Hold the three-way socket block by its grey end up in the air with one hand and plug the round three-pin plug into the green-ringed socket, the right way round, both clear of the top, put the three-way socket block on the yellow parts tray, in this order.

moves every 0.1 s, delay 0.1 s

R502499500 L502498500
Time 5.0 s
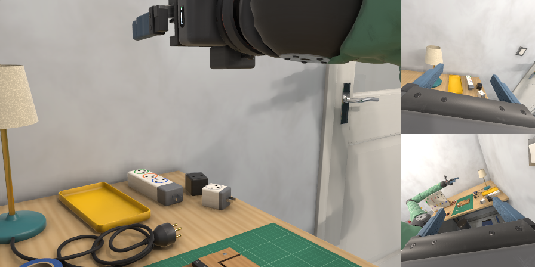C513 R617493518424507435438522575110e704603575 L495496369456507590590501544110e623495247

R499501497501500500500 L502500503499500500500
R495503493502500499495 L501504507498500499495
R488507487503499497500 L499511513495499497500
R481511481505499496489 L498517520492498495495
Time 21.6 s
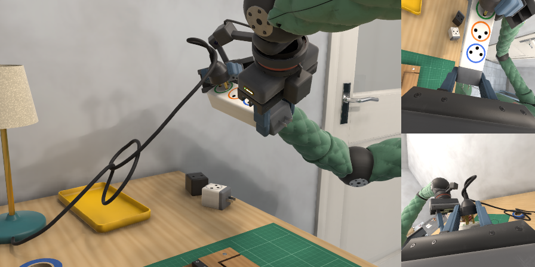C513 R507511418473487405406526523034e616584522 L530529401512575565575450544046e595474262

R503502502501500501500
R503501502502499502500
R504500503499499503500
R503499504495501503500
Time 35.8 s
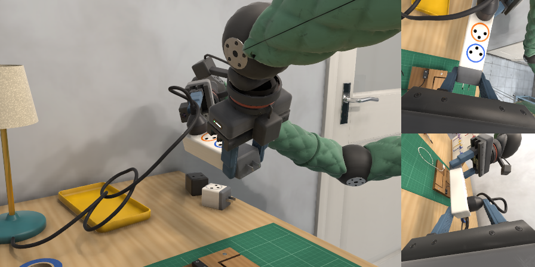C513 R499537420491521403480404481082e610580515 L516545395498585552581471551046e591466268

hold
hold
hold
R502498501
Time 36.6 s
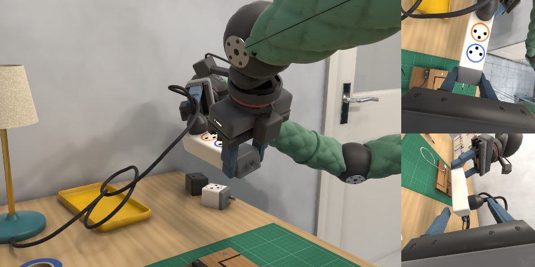C513 R499536423491522403479404480086e611579517 L516545395498586551581472551046e591466268

R509492524505502500500 L490501506499500502500
R514492522508503500500 L481504510498499503500
R517493519511504500500 L472507514497498504500
R521493516515505500500 L462509519496498505500
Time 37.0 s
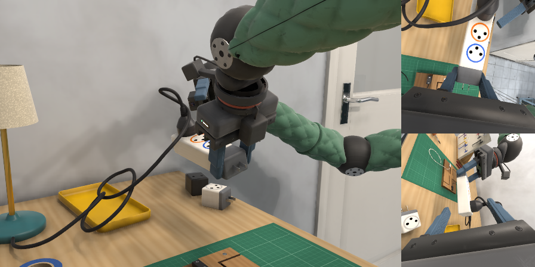C513 R504534433487533406478407470086e615574528 L508548399495587548581476553046e583464273

R523494514517506500500 L457510522496498505500
R523493513517506500500 L456511522496498505500
R522494512516505500500 L458510521496498506500e453513526
R522493511516505500500 L459508520496498506500
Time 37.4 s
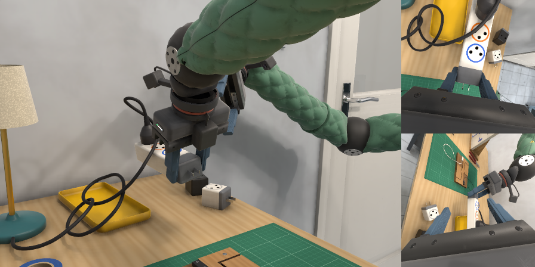C513 R513532438479554419474417451086e619561541 L490553409488590542581484556046e564465285

R522493512516505500500 L459509520496498506500
R522493512515505500500 L460509520496498506500e457519528
R522493513515506500500 L461509521496498506500e455536521
R522493512516505500500 L463511519497498505500e457546516
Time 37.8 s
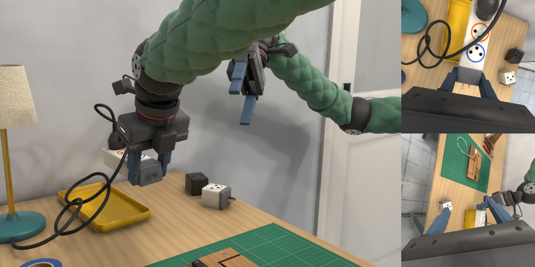C513 R522530444473571435469430436086e624546550 L472558418481592535580494559046e548472295

R521493512515505500500 L468515514497498504500e465532520
R519493511514505500500 L475518511498498504500e473514524
R515494509510503500500 L487517508e482505520
R511494505506502500500 L495515504500500502500e486505516
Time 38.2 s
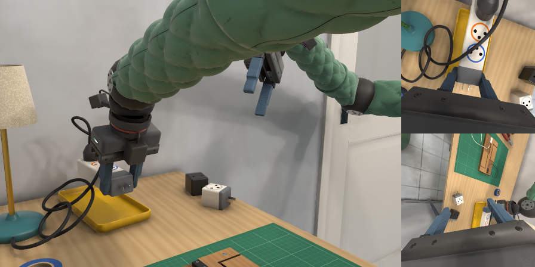C513 R529528448470582452465443426086e627534555 L461567423477592531579499562046e539479302

R506497502503501500500 L499511501e490506510
L500505500e492505507
R502499500 Le494505505
L502498499
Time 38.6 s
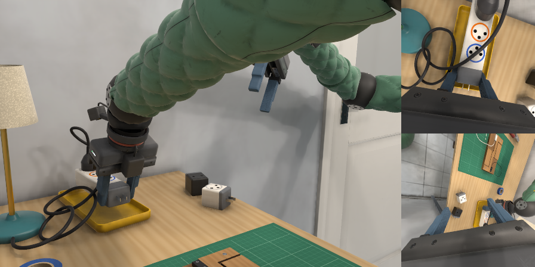C513 R530527448469584454464446424086e628532556 L460571423476592531579500562046e537480303

L503498500500500501500
hold
hold
R501499500
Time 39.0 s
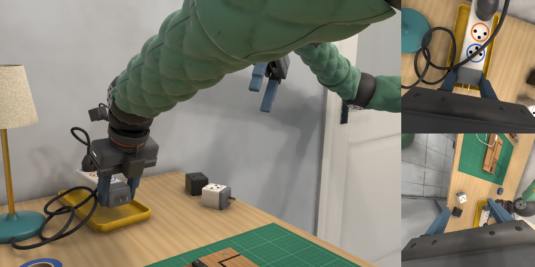C513 R530527449469584454464445424086e628532556 L460571424476592530579500562046e537480304

hold
L501497499
hold
L502496499
hold
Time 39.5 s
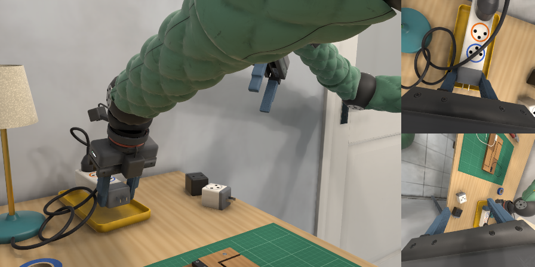C513 R530527448470584454464445424086e628532556 L460571423476592530579500562046e538480303

hold
L501501500
L501505500500500500500
L501510500
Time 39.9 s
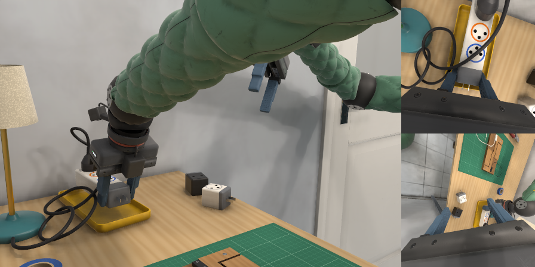C513 R530527449469584454464445424086e628532556 L460571423476592530579500562046e537480304

L501511500500500500500
L501509500500500500500
L501505499
L502502499
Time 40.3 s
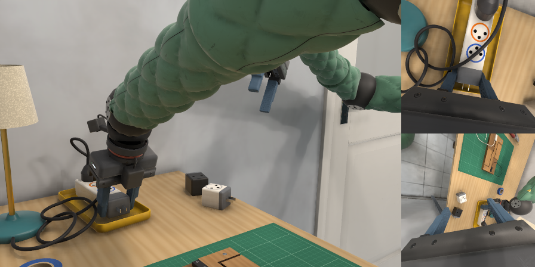C513 R530527449470584454464445424086e628532556 L460577423477593530579500562046e536481305

L502500500
hold
hold
L502499499499500499514
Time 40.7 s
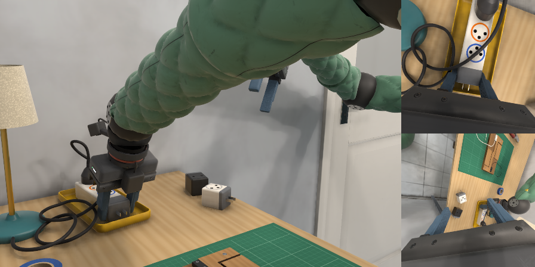C513 R530527449469584454464445424086e628532556 L460577423476592530579500562046e536482305

hold
hold
hold
hold
L502494499
